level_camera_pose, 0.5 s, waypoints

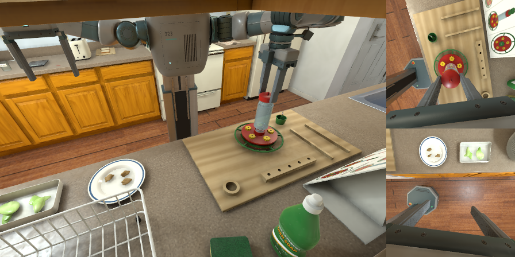R -488 203 614, 0 100 0, -98 0 -22, 128. L 263 300 602, 0 100 0, 29 0 -96, 56. Base. Camera 519, -2 59 81, 100 3 0
R378551404500600500402500478128 L566575401500600500529500404056 B500500500

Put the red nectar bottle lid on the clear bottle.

L566579401500600500529500404046
